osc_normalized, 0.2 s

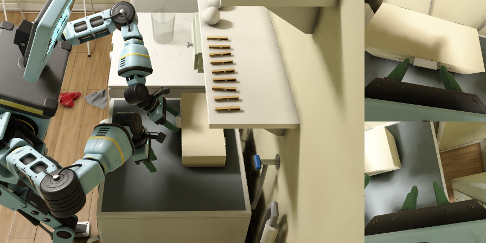R 486 -219 182, 34 0 -94, -1 -100 0, 39. L 566 73 77, 70 0 -71, 0 -100 0, 78. Base. Camera 539 -1135 1359, 3 68 -73, 100 -3 2

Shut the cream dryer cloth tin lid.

[0.000, 0.000, 0.000, 0.000, 0.000, 0.000, 0.29, -0.099, 0.003, 0.131, 0.000, 0.000, 0.000, -0.41, 0.000, 0.000, 0.000]
